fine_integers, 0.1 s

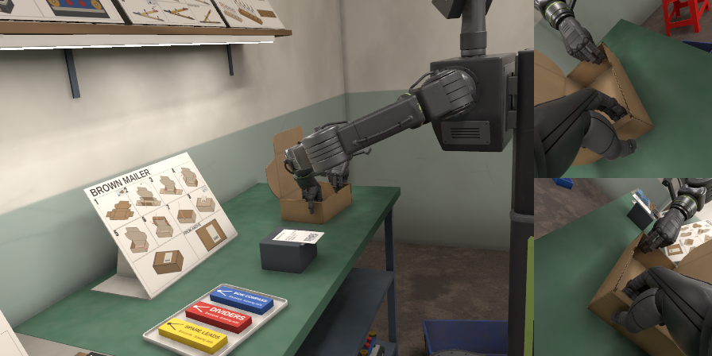R 499 -103 45, 2 -1 -100, 1 100 0, 4, tips 12 28 104, 18 44 103, 4 45 102, -9 37 47, -19 35 43. L 490 122 49, -2 13 -99, -16 98 13, 27, tips 10 -22 104, 20 -60 106, 5 -63 105, -9 -37 48, -18 -35 43. Base. Camera -210 1387 517, 55 -80 -24, -83 -54 -9
49859,-10255,4529,219,31240,-76,377,1171,2840,10415,1829,4445,10271,363,4509,10201,-858,3721,4681,-1887,3506,4302,48985,12247,4940,2557,-31175,-2016,2699,1034,-2200,10405,1971,-5998,10567,493,-6319,10534,-902,-3717,4787,-1845,-3458,4250,0,0,0

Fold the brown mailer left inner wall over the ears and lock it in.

49810,-10796,3316,478,31522,91,5,1689,6297,8542,1711,3532,9850,477,3737,9715,-844,3645,4693,-1816,3532,4383,49168,12409,4593,2624,-31104,-2195,191,1051,-2210,10405,1671,-3598,9667,393,-3619,9334,-899,-3750,4851,-1824,-3465,4256,-2,-13,-6
